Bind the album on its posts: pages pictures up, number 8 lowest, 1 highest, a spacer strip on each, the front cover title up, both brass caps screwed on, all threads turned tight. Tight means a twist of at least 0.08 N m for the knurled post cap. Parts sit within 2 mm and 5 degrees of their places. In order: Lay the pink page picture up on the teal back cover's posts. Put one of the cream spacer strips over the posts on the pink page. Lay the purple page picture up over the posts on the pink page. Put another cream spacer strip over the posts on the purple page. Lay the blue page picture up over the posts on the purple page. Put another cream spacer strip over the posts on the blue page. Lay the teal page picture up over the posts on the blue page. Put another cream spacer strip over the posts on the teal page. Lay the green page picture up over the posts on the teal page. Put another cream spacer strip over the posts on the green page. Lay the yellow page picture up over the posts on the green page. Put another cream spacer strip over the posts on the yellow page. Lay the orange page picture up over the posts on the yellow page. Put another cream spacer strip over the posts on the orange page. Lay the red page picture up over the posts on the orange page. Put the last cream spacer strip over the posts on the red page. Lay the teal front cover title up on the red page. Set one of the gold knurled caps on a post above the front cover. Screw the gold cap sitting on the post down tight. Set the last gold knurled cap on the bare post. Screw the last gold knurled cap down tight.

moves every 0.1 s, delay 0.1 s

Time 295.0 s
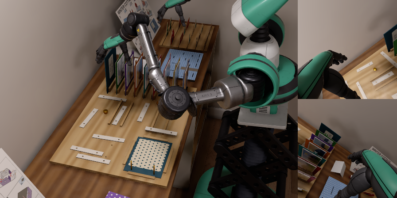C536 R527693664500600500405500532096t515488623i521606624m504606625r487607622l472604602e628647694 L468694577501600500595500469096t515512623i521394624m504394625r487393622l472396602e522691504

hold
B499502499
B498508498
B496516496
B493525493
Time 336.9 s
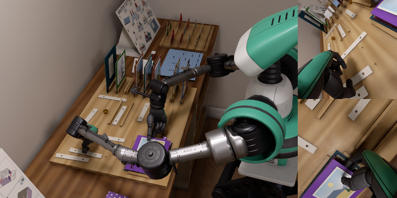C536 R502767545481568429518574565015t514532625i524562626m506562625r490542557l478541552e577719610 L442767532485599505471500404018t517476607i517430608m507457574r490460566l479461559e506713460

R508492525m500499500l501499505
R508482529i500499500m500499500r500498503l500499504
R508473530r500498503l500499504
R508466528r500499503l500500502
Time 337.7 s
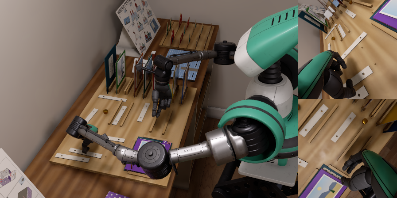C536 R508749565481571432519570569014t515532625i524562626m506562625r490540565l478539559e585710621 L442767532485599505471500404018t517476607i517430608m507457574r490460566l479461559e506713460

hold
Rr500500501
hold
L501499501
R500498502501498501500 L505499505500499500500e500498496
R500495504503495503500 L511500511e501499494
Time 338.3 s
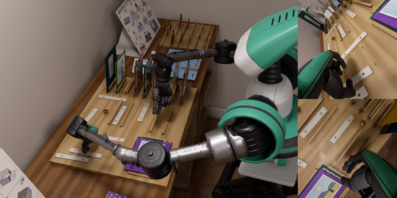C536 R508748566482571432519570569014t515532625i524562626m506562625r490540566l478539559e585709621 L442767532485599505471500404018t517476607i517430608m507457574r490460566l479461559e506713460

R500490508504491505500 L521500521500498500500
R500487512505488507500 L529499530501497500500
R500485515506485508500 L534499534501497500500
R500484515507484508500 L533499533500497500500
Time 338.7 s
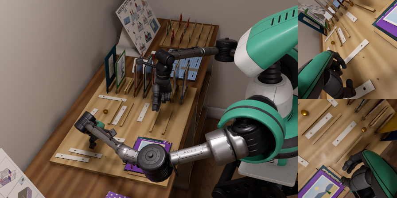C536 R508744569485574434507567574014t515532625i524562626m506562625r490540566l478539559e587707623 L449767540484599505473500404018t517476607i517430608m507457574r490460566l479461559e507714458

R499483515507484509500 L526499526500497500500
R499483515506484509500 L516499517
R500484515507484509500 L507500508
R500484515507484509500
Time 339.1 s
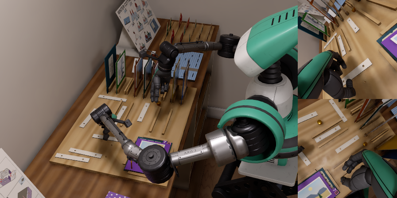C536 R508738575490578438481559578014t515532625i524562626m506562625r490540566l478539559e590703626 L460767551484599504477500403018t517476606i517430608m507457574r490460566l479461559e507715458

R500483514507484508500
R500483515506484508500
R500483515506484509500
R501484515507484509500e516491508
